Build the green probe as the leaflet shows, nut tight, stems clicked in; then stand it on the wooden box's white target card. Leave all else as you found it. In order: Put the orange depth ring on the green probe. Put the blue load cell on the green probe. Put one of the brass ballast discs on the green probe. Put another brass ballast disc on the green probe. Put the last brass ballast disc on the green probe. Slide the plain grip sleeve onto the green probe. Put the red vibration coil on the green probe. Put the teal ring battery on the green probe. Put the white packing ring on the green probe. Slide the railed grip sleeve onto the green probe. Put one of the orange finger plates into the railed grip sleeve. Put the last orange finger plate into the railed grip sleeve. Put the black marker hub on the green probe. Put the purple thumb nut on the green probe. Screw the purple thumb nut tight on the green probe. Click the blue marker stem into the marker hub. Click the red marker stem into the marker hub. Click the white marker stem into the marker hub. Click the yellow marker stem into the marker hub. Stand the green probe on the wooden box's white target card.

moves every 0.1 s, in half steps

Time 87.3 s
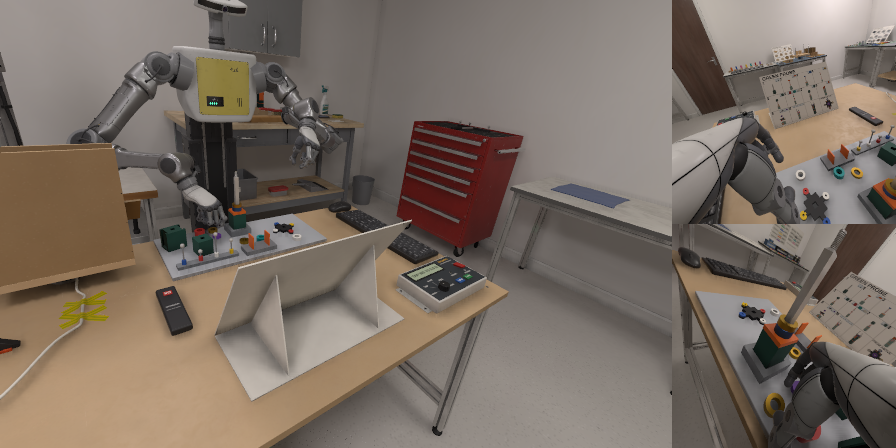C525 R406632507504599510592500461022t515524622i517577624m507547580r489543571e295580534 L474581537467591475440500580022t515476622i517423623m507453580r489457571e500575646

R501528507
R498526504
R500514503
R500504503
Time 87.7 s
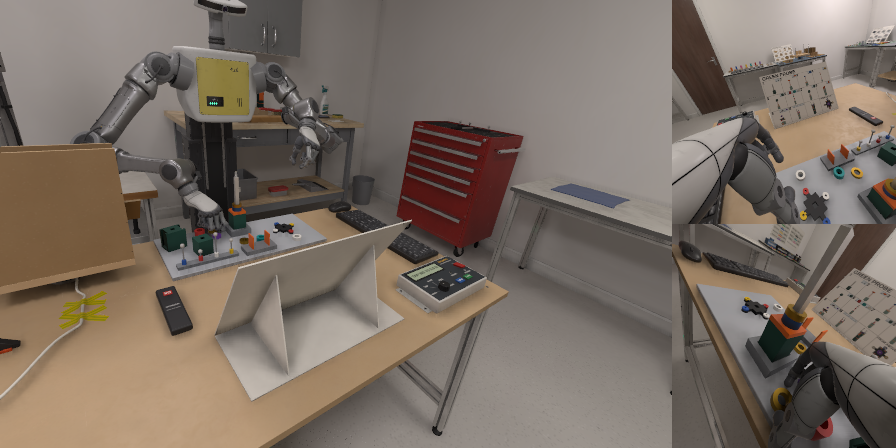C525 R406637507504599510592500461022t515524622i517577624m507547580r489543571e296583536 L474581537467591475440500580022t515476622i517423623m507453580r489457571e500575646

hold
hold
Rt501504500i501496500
Rt501505500i501495500
Rt501505500i501495500
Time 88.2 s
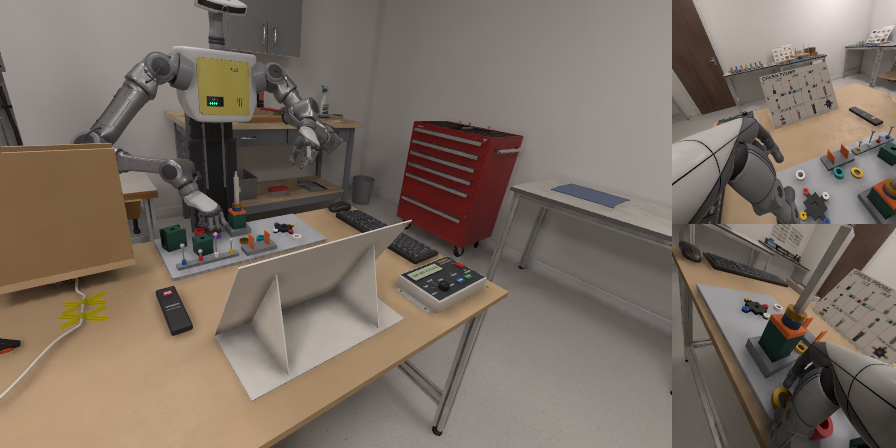C525 R406637508504599510592500461017t516527622i518573624m507547580r489543571e296583536 L474581537467591475440500580022t515476622i517423623m507453580r489457571e500575646

Rt500499500i500495500
Rt500502499i500497499
Rt501506498i501495497m500500498r500500498
Rt501510498i501493497m500500496r500500497
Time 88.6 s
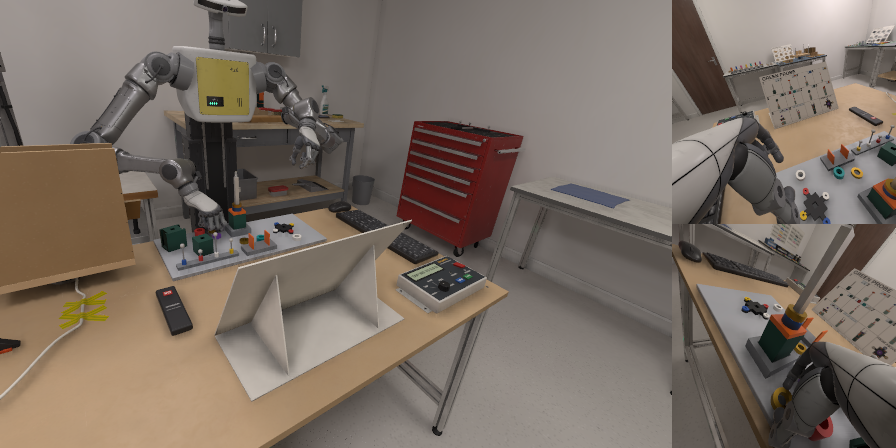C525 R406637508504599510592500461015t516528622i518571623m507547579r489543570e296583536 L474581537467591475440500580022t515476622i517423623m507453580r489457571e500575646

Rt501510498i501492497r500500497
R498492501t500509498m500500497r500500497
R500482500t500509498m500500497r500500497
R501468502500502500500t500508498i501492497m500500497r500500497
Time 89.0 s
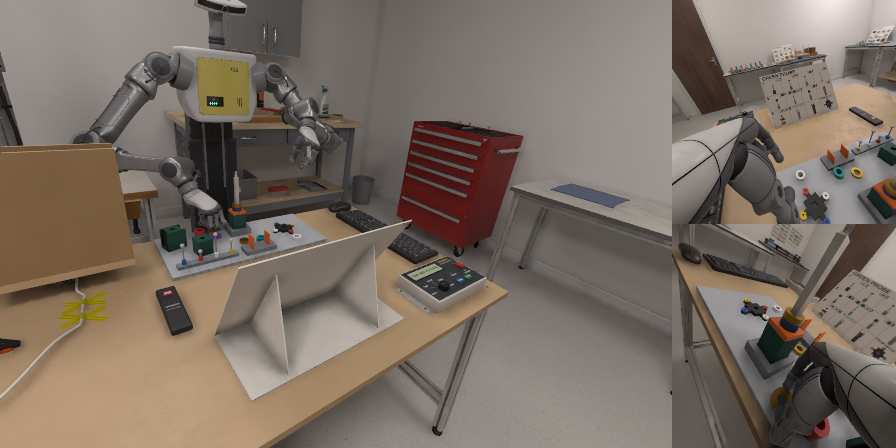C525 R406635507504599509592500461013t516529622i518570623m507547574r489543566e296582536 L474581537467591475440500580022t515476622i517423623m507453580r489457571e500575646

R503452503t500509498m500500497r500501497
R505434503500504500500t500509498m500500497r500501497
R514416504500506500500t500509498m500500497r500501497
R521402506500510500500t500509497m500500497r500501497
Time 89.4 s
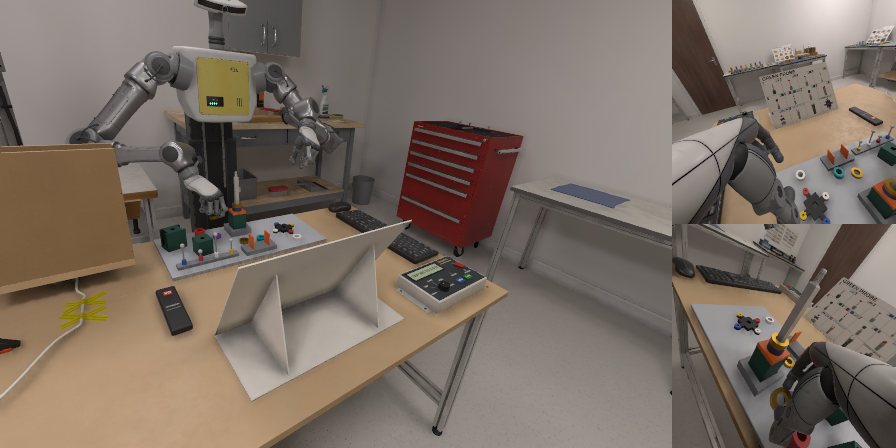C525 R407623508504599509591500458013t516530623i518570623m507547571r489544563e296579532 L474581537467591475440500580022t515476622i517423623m507453580r489457571e500575646

R525396508500512500500t500509497m500501497
R526394507500512500500t500509497r500501498
R525394508500512500500t500509497r500502499
R526394507500512500500t500509497m500501499
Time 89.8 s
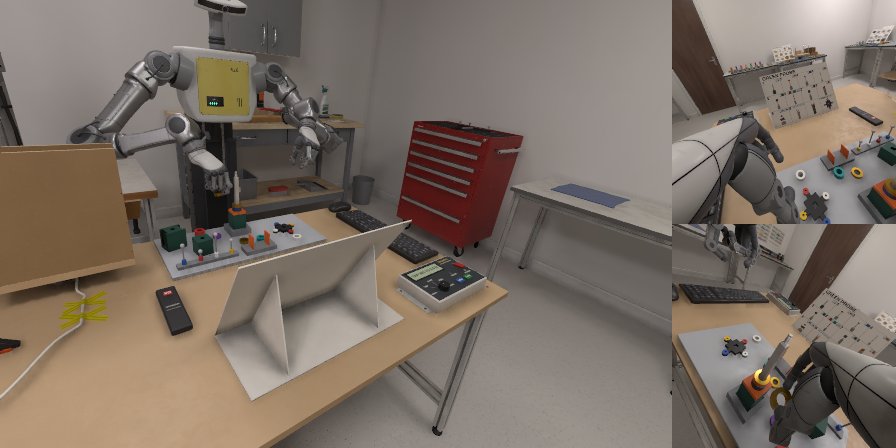C525 R413600509506599509586499449013t516530622i518570623m507548568r489546560e302576526 L474581537467591475440500580022t515476622i517423623m507453580r489457571e500575646

R529396510501514502500t500509497
R537406510501518502500t500509497i501493498
R549418511500524500500t500509497
R551442514500524500500t500509497
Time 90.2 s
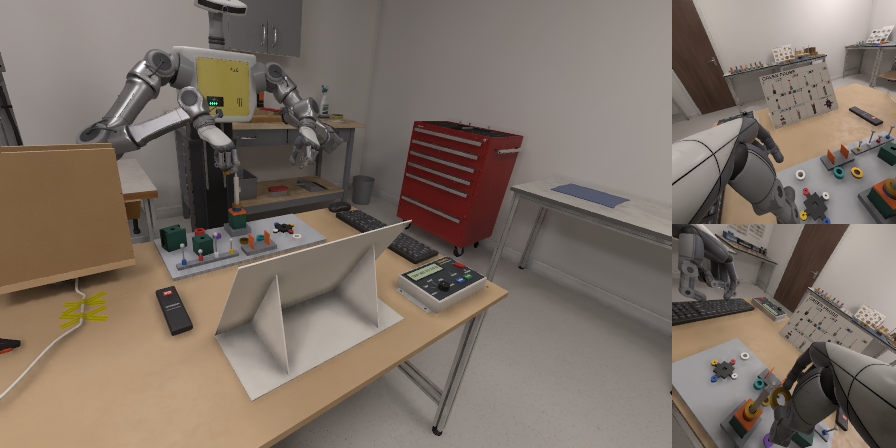C525 R421582511507599508578500437014t516530622i518570623m507549567r489547560e316572518 L474581537467591475440500580022t515476622i517423623m507453580r489457571e500575646

R544468512498520501500t500509497
R528488508498514501500t500509497
R511496504500506500500t500509497
Rt500509497
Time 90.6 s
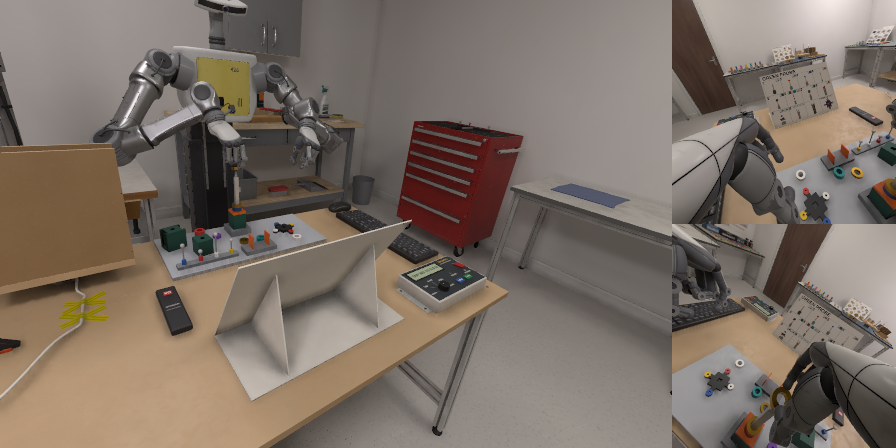C525 R426579512507599508573500431014t516530622i518570623m507549567r489547560e327572516 L474581537467591475440500580022t515476622i517423623m507453580r489457571e500575646

Rt500509497
Rt500509497
Rt500509497
R500498503t500509497
R500498503502500506500t500509497
R500498500506500510500t500509497
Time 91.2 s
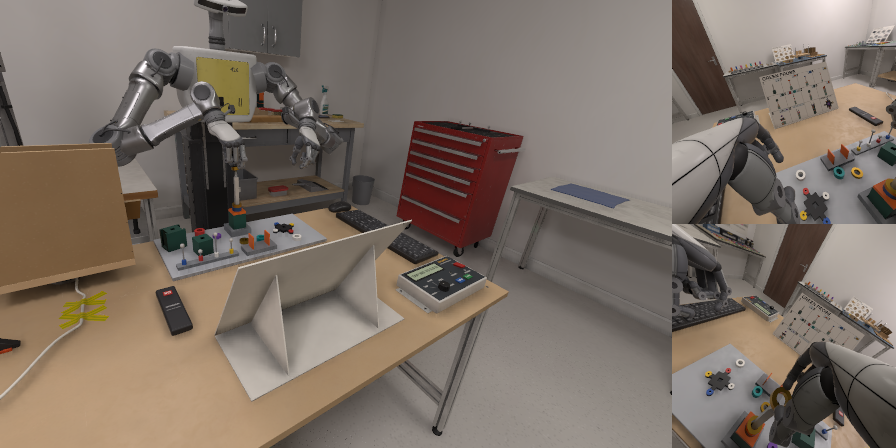C525 R426580512506599508573501431014t516530622i518570623m507549567r489547560e327572516 L474581537467591475440500580022t515476622i517423623m507453580r489457571e500575646

R500496500510500515500t500509497
R501496502511500517500t500509497e526474481
R501496502510500515500t500509497
R498496501507500512500t500509497e513470478
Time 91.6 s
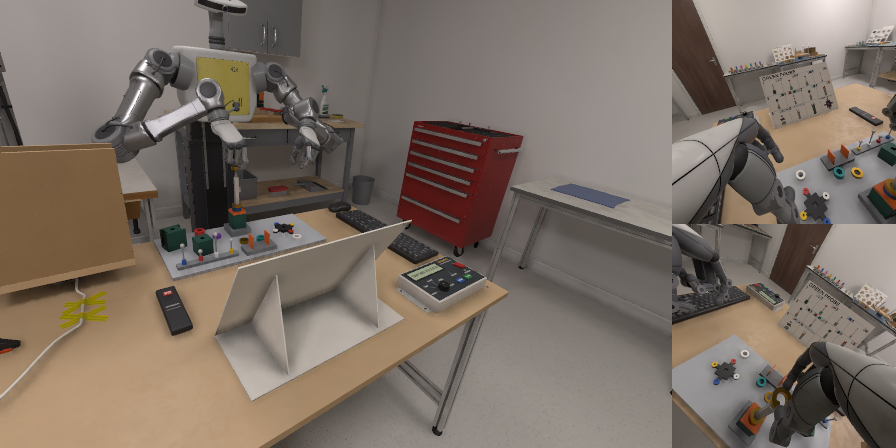C525 R426579512495599516572514432014t516530622i518570623m507549567r489547560e332568513 L474581537467591475440500580022t515476622i517423623m507453580r489457571e500575646

R498496501504500507500t500509497
Rt500509497
Rt500509497
Rt500509497
R498500501t500509497
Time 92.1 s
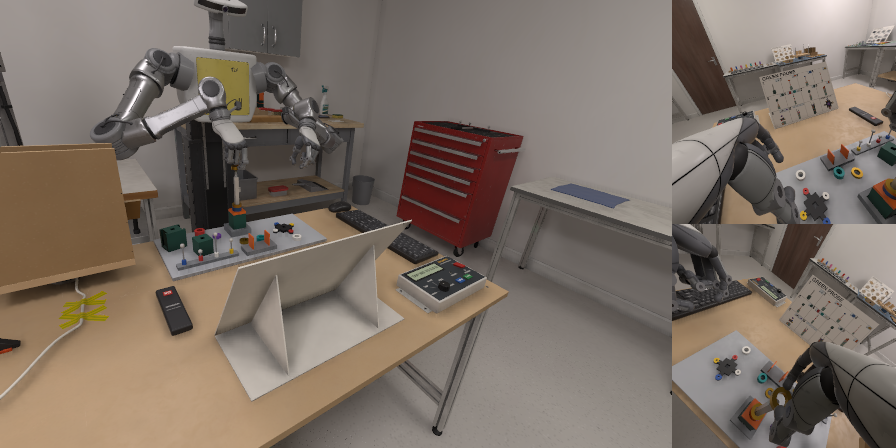C525 R426579512492598517571518432014t516530622i518570623m507549567r489547560e333565511 L474581537467591475440500580022t515476622i517423623m507453580r489457571e500575646

R498510501500498500500t500509497
R498518501501498502500t500509497
R498524501t500509497
R500524503t500509497i501493498
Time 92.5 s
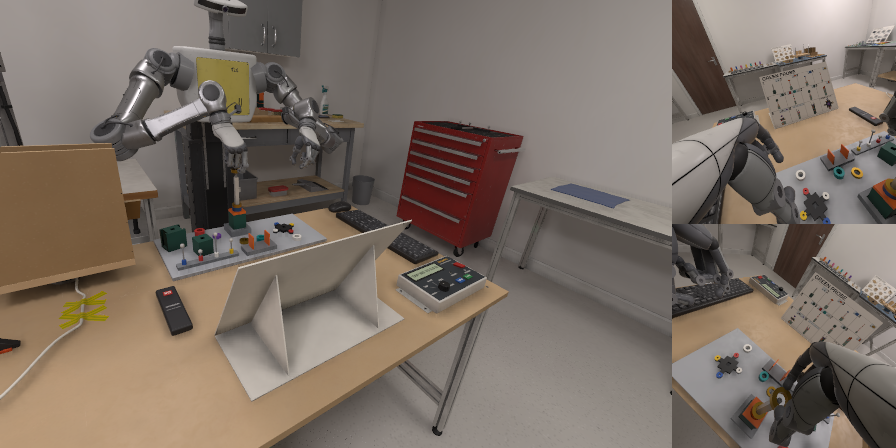C525 R426582512491598518572519433014t516530622i518570623m507549567r489547560e332566512 L474581537467591475440500580022t515476622i517423623m507453580r489457571e500575646

R498524504t500509497
R497522503t499509497
R498522501500502497500t499509497
R500522500503502495500t499509497
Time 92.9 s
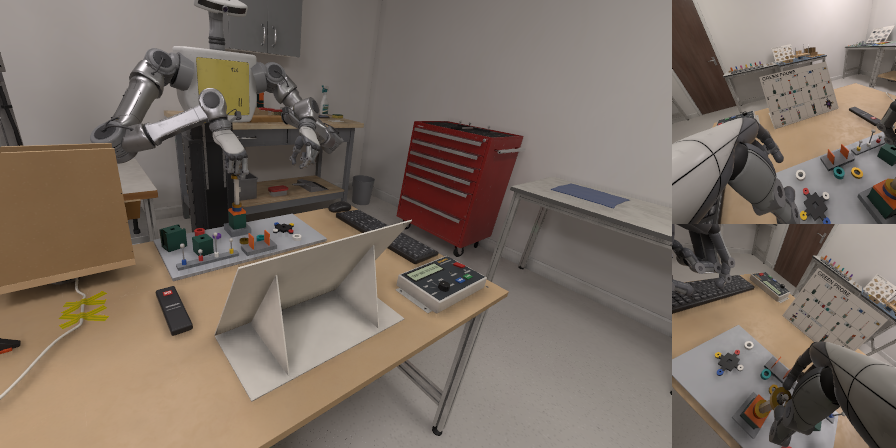C525 R426588512492598518572518433014t516530622i518570623m507549567r489547560e330569514 L474581537467591475440500580022t515476622i517423623m507453580r489457571e500575646

R497528500511502488500t499509497
R496534498517504483500t499509497
R494540500520506480500t499509497
R494544500522506479500t499509497
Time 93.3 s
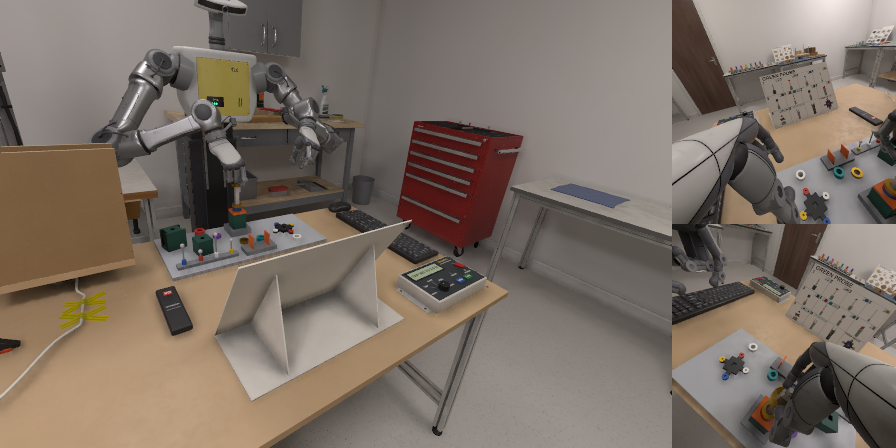C525 R426595512502596528572519433014t516530622i518570623m507549567r489547560e324575518 L474581537467591475440500580022t515476622i517423623m507453580r489457571e500575646

R497550500517504483500t499509497
R498554501511504488500t499509497
R500554503t499509497
R500550503t499509497
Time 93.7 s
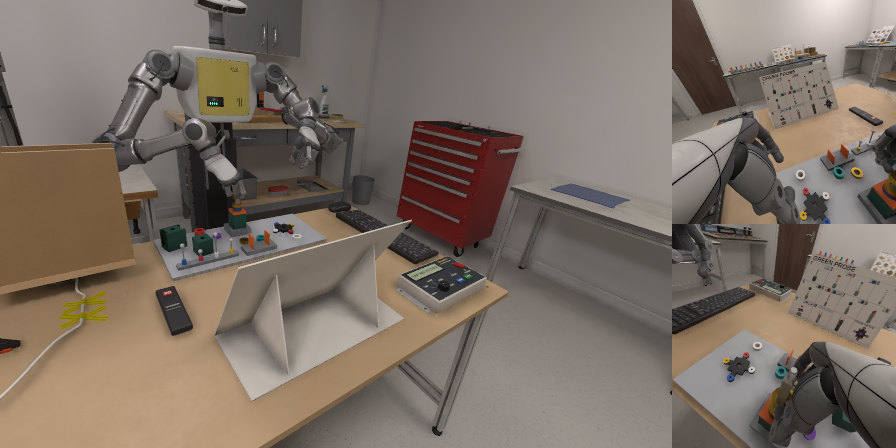C525 R426605512511592537572519433014t516530622i518570623m507549567r489547560e318581525 L474581537467591475440500580022t515476622i517423623m507453580r489457571e500575646

R500532503t499509497
Rt499509497
Rt499509497
Rt499509497
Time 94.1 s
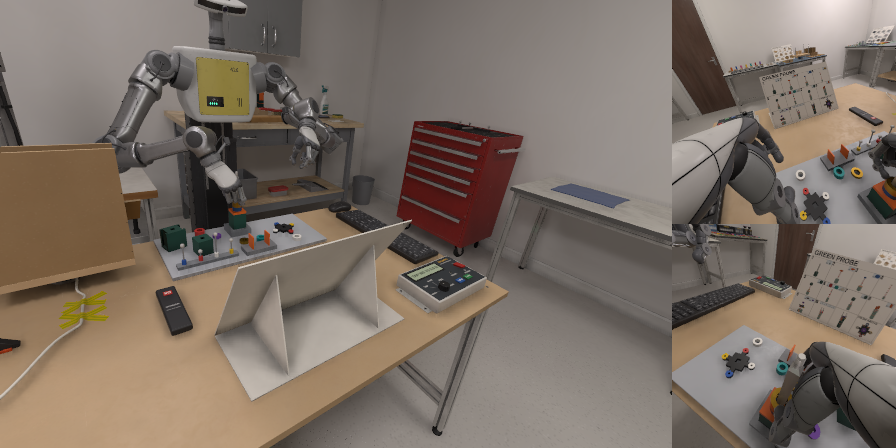C525 R426610512511592537572518433014t516530622i518570623m507549567r489547560e318582527 L474581537467591475440500580022t515476622i517423623m507453580r489457571e500575646

Rt499507498i501494499
Rt500502499i500498499
R498496501t500499500i500501500
hold
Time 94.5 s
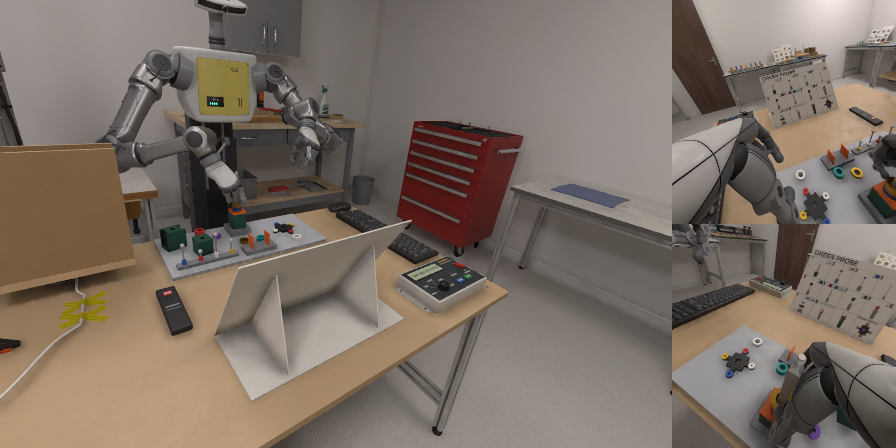C525 R426610512511592537572518433014t516529622i518571623m507549567r489547560e318582527 L474581537467591475440500580022t515476622i517423623m507453580r489457571e500575646

Rt500499500i500501500
Rt500498500i500501500
Rt499497500i499503500
Rt499495500i499505500m500499504r500499503
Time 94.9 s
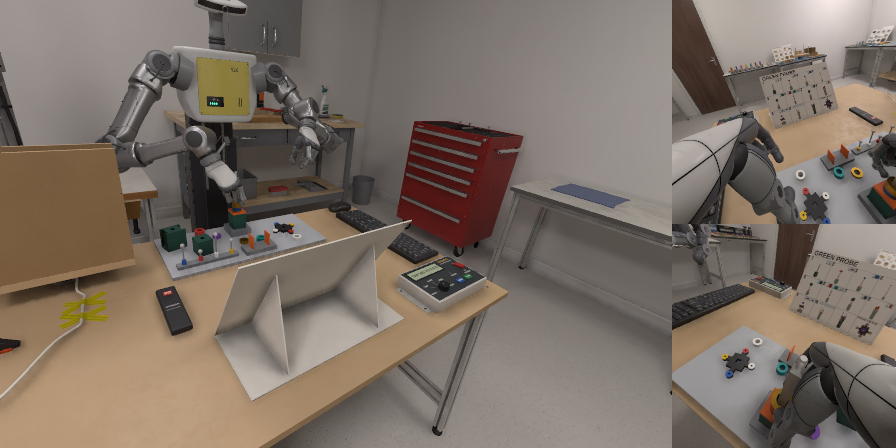C525 R426609512511592537572518433018t516527622i517574624m507549568r489547560e318582527 L474581537467591475440500580022t515476622i517423623m507453580r489457571e500575646

Ri499505500m500498507r500497507
Rm500498508r500497507
Rm500499507r500498507
Rm500500505
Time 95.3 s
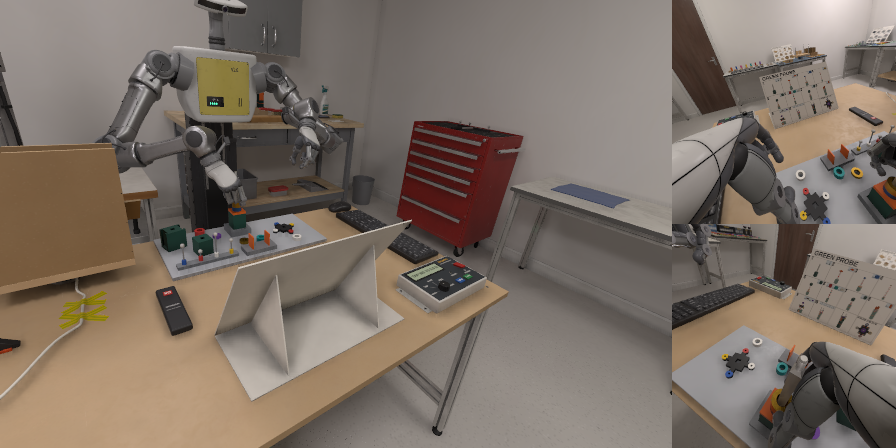C525 R426609512511592537572518433022t515523622i517578624m507546576r489544568e318582527 L474581537467591475440500580022t515476622i517423623m507453580r489457571e500575646

R498496501m500501504r500500503
R495496497
R487494490
R476490481
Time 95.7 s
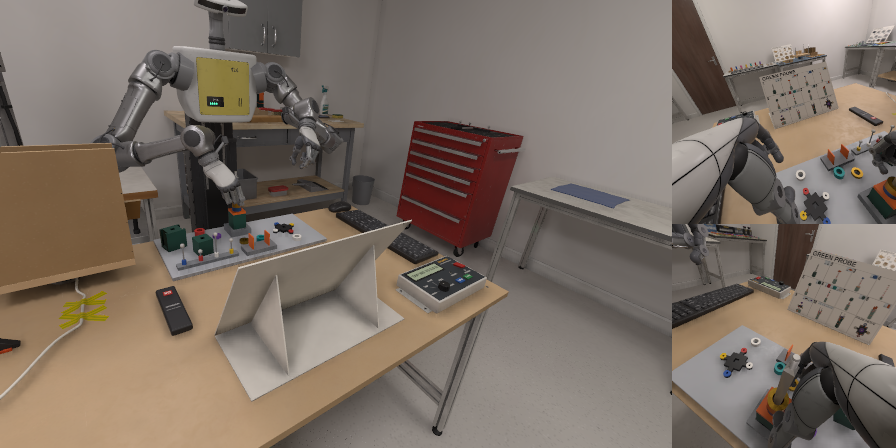C525 R425609511511592536572518433023t515523622i517578624m507547580r489544571e317582527 L474581537467591475440500580022t515476622i517423623m507453580r489457571e500575646

R470484473500498500500
R469482466500492500500
R475484467497484500500
R490494472494474500500
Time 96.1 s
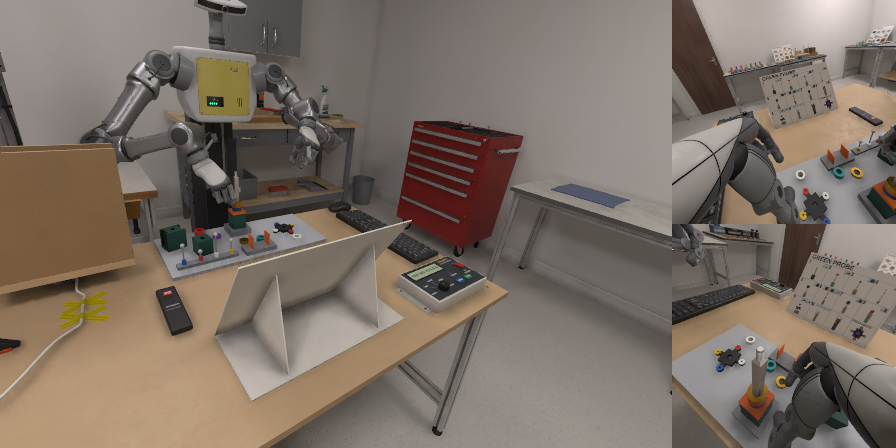C525 R419606504508593536577517438023t515523622i517578624m507547580r489544571e312577523 L474581537467591475440500580022t515476622i517423623m507453580r489457571e500575646

R506504482494466500500
R517510489494462500500
R521510490493462498500
R520512493493462498500
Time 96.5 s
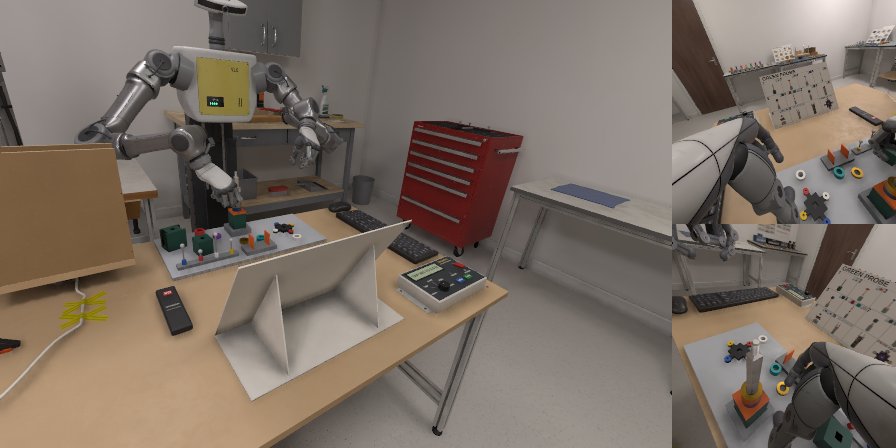C525 R422609501499594533591515460023t515523622i517578624m507547580r489544571e315572518 L474581537467591475440500580022t515476622i517423623m507453580r489457571e500575646

R519510495493462498500
R518510493493462498500
R518510493495462497500
R519512495495464497500
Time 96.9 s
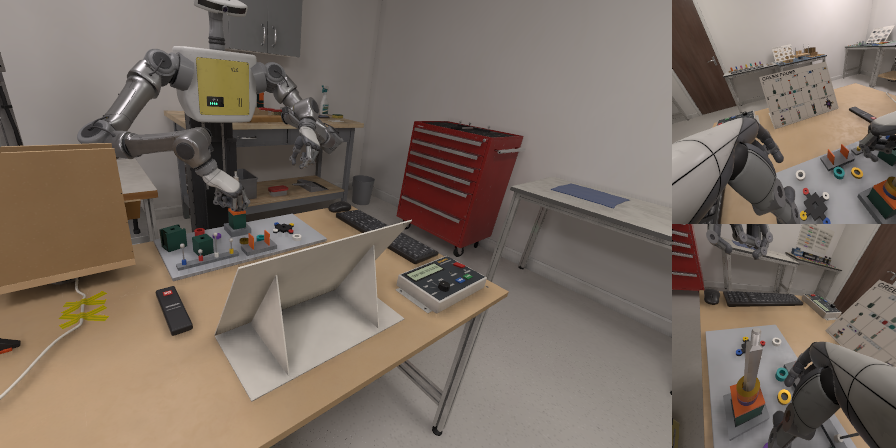C525 R426611499492596528598512486023t515523622i517578624m507547580r489544571e320569514 L474581537467591475440500580022t515476622i517423623m507453580r489457571e500575646

R519512495493464495500
R520510493493462495500
R518510493495462497500
R518510493496462495500
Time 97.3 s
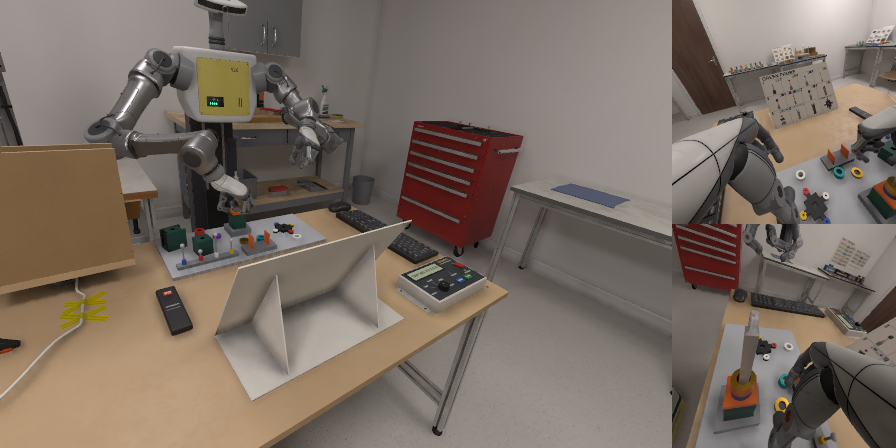C525 R429614497488597521599510512023t515523622i517578624m507547580r489544571e328566512 L474581537467591475440500580022t515476622i517423623m507453580r489457571e500575646

R518512493495462494500
R518512493495462494500
R518510493495462494500
R518512493496462495500
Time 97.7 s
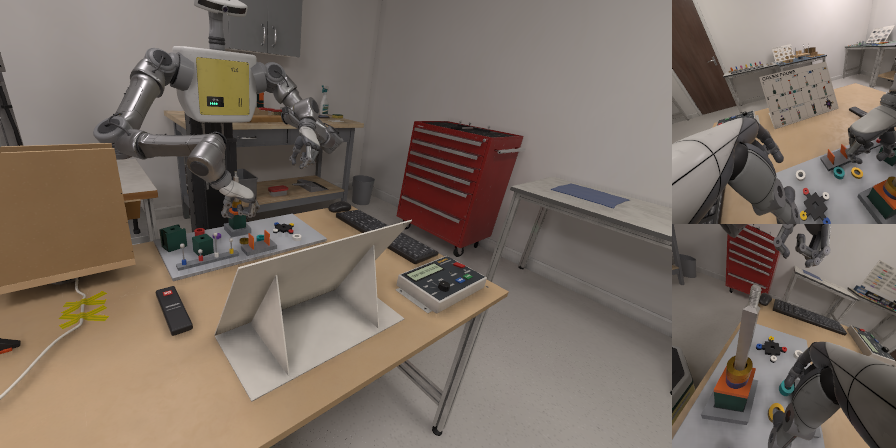C525 R433617496487598516593506535023t515523622i517578624m507547580r489544571e336564510 L474581537467591475440500580022t515476622i517423623m507453580r489457571e500575646

R518510493496464495500
R518510493498464494500
R516510491498462494500
R518512493498462494500
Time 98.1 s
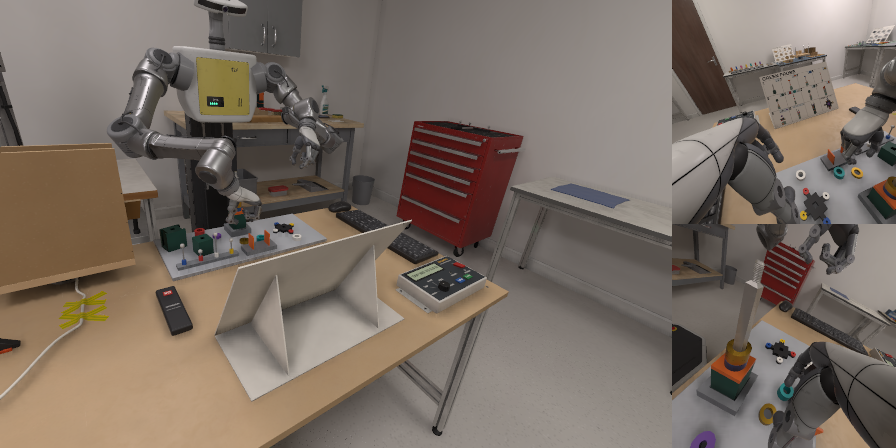C525 R436620493488599511581503559023t515523622i517578624m507547580r489544571e347561510 L474581537467591475440500580022t515476622i517423623m507453580r489457571e500575646

R518512493498462494500
R515512493498464494500
R515510493498464494500
R513506494498470494500
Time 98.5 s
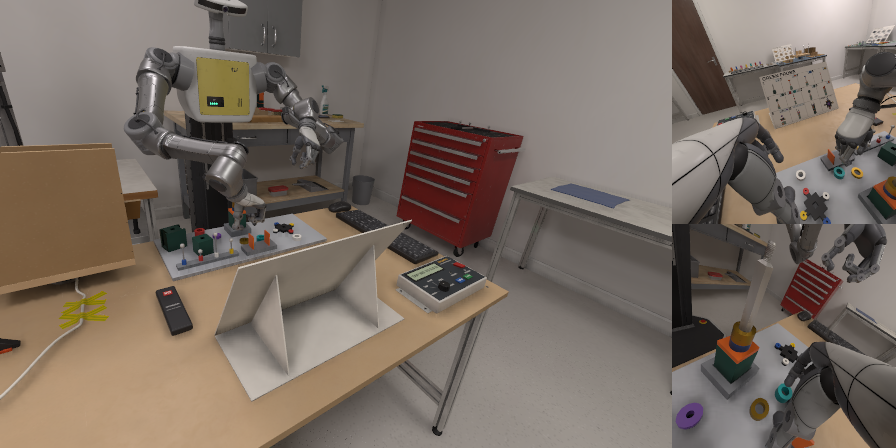C525 R441623491490599507560500580023t515523622i517578624m507547580r489544571e359558511 L474581537467591475440500580022t515476622i517423623m507453580r489457571e500575646

R510504497499478496500
R503502500499488498500
hold
hold
hold
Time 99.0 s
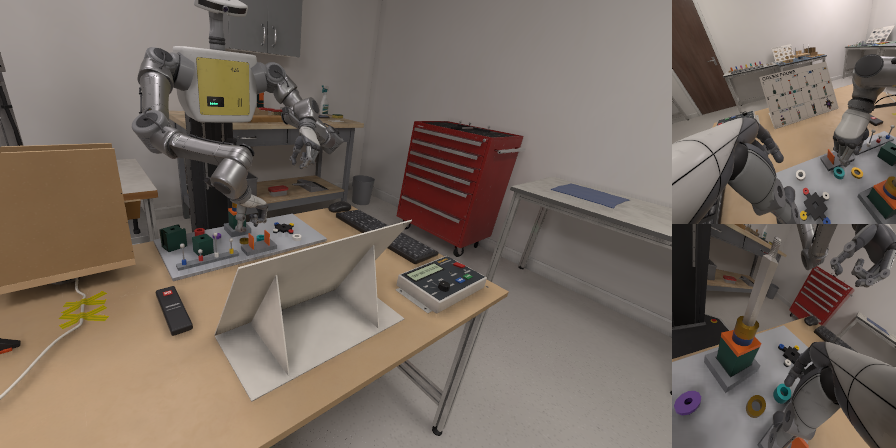C525 R442623491491599506554500584023t515523622i517578624m507547580r489544571e364557512 L474581537467591475440500580022t515476622i517423623m507453580r489457571e500575646

hold
R498498501
R497498500
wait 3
R489512509t500501500i500499500
R482528513
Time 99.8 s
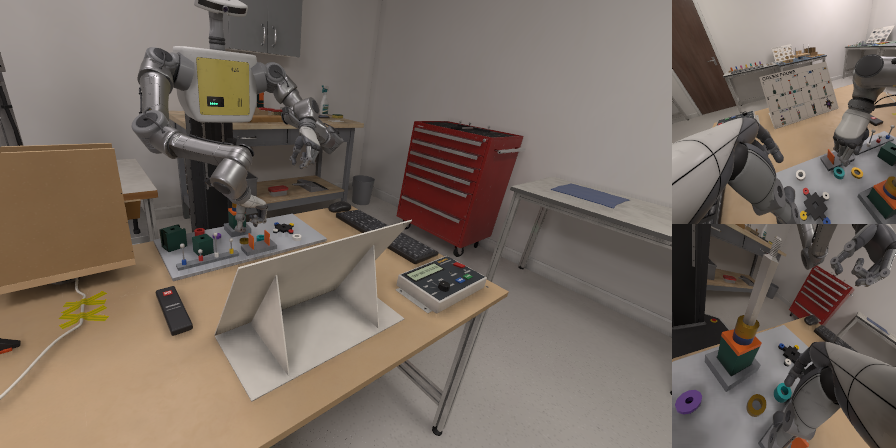C525 R441624491491599505554500584023t515523622i517578624m507547580r489544571e364557512 L474581537467591475440500580022t515476622i517423623m507453580r489457571e500575646

R478536514
R480534514
R485532513
R489530509
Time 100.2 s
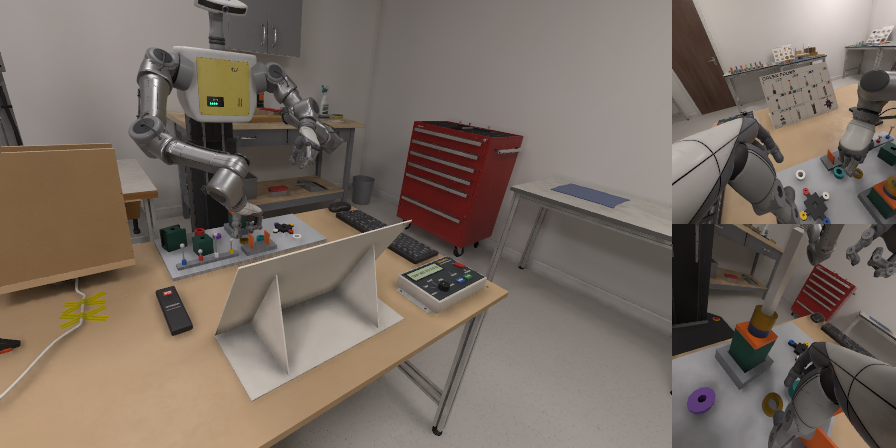C525 R437632493491599506554500584022t515524622i517577624m507547580r489544571e360562513 L474581537467591475440500580022t515476622i517423623m507453580r489457571e500575646

R494528505
R497524503
R497514503
hold
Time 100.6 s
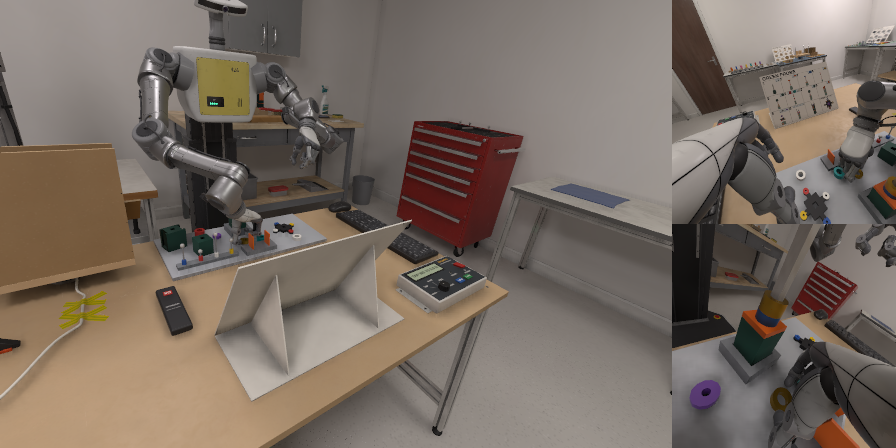C525 R437637494491599506554500584022t515524622i517577624m507547580r489544571e362563515 L474581537467591475440500580022t515476622i517423623m507453580r489457571e500575646

hold
R498496501
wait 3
R500496503
hold
hold
R498498501
hold
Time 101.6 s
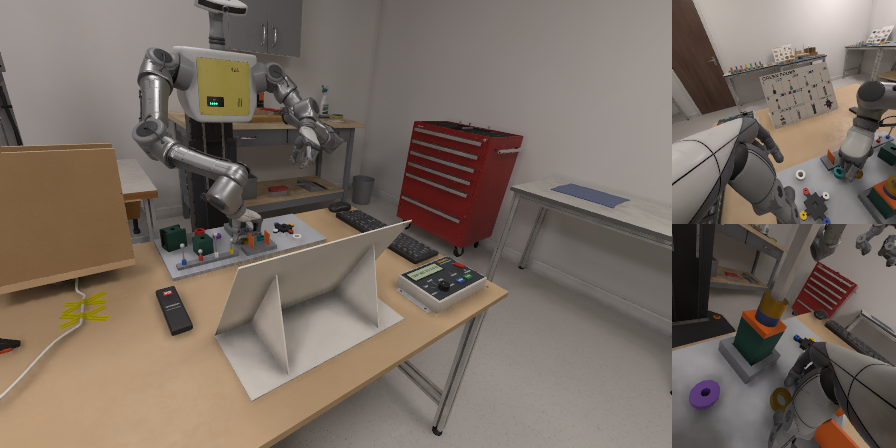C525 R437637494491599506554500584022t515524622i517577624m507547580r489544571e362563515 L474581537467591475440500580022t515476622i517423623m507453580r489457571e500575646

Rt500503500i500496500
Rt501505500i501495500
Ri501495500
Rt500501500i500495500
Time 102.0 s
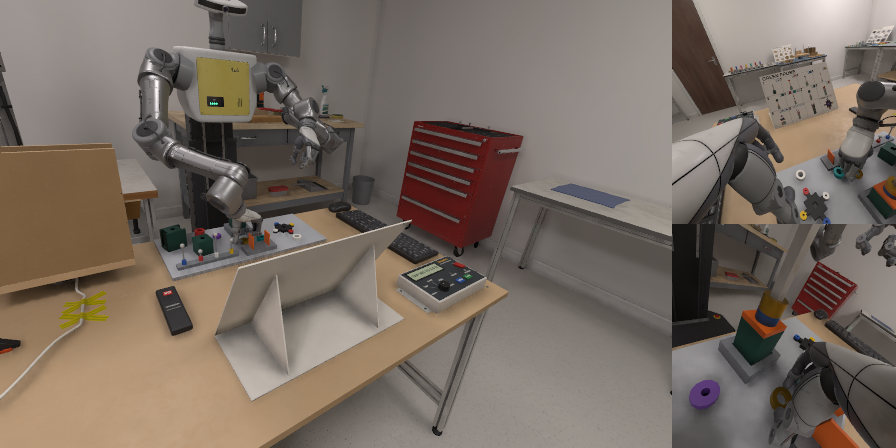C525 R437637494491599506554500584016t516527622i518572624m507547580r489544571e362563515 L474581537467591475440500580022t515476622i517423623m507453580r489457571e500575646

Ri500499500
Rt500504499i500497498m500500499
Rt501508498i501494497m500500496r500500497
Rt501510498i502492497
R498490501t500509498m500500497r500500497
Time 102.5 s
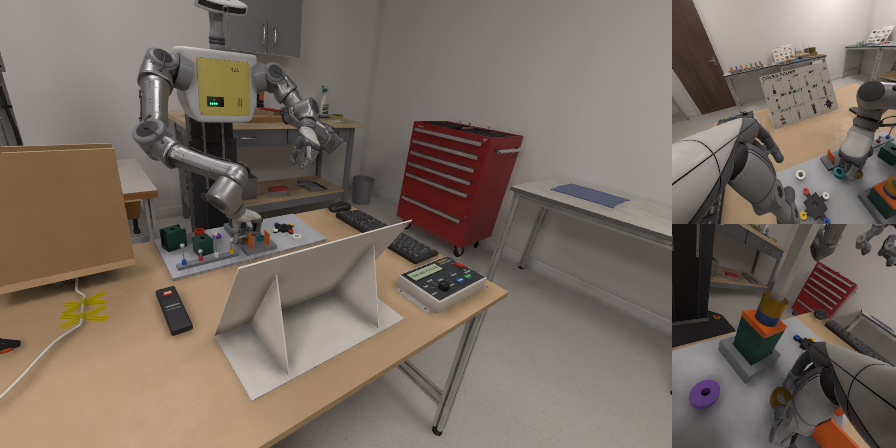C525 R437637494491599506554500584014t516529622i518571623m507548576r489544568e362563515 L474581537467591475440500580022t515476622i517423623m507453580r489457571e500575646

R497480503t500509498i501492497m500500497r500500497
R498466504t500507498i500494498m500500497r500500497
R497450505500504500500t501508498i501492498m500500497r500500497e482482481
R494430508500510500500t500508498m500500497r500501497
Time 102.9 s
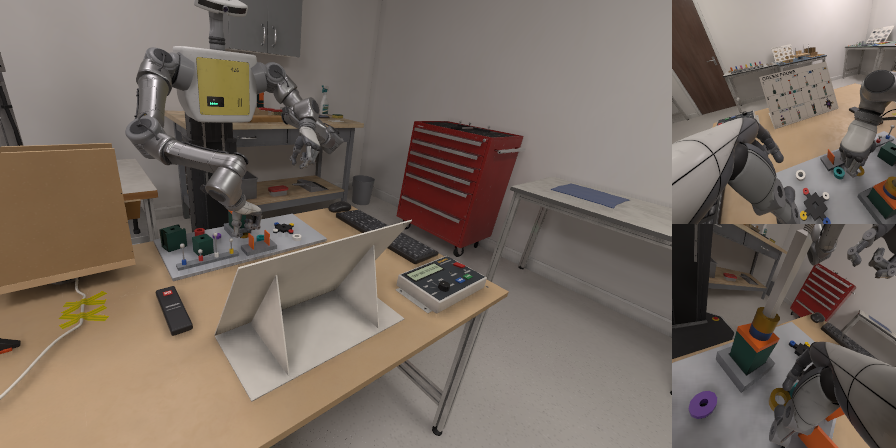C525 R437631494491599505555500583012t516530622i518570623m507548573r489544565e358562513 L474581537467591475440500580022t515476622i517423623m507453580r489457571e500575646

R489412515502522499500t500508498i501491497m500500497r500501497
R485400520502530499500t500509498m500500497r500501497
R484396524502532499500
R487392524503534500500t501509498m500501497r500501498
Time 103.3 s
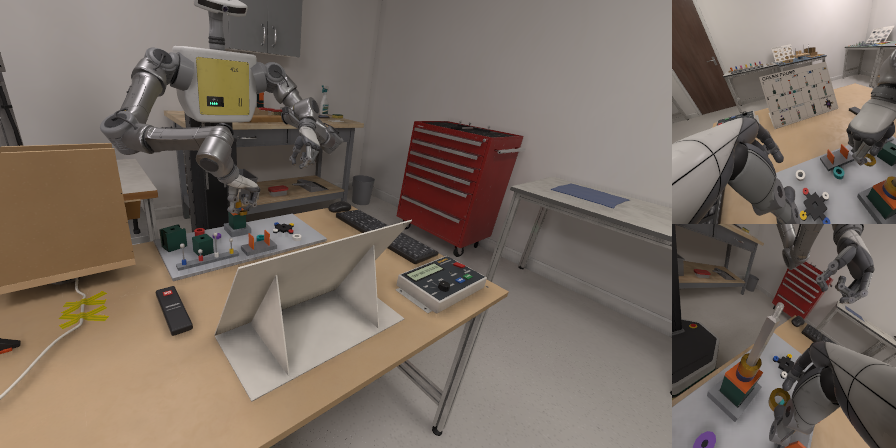C525 R434609498493600506571500570012t516530622i518570624m507548569r489545561e344559508 L474581537467591475440500580022t515476622i517423623m507453580r489457571e500575646

R487392524503534500500t501509497r500502499
R487396524503534500500t501509497
R485406526502536499500t500509497
R483424527502538499500t500509497
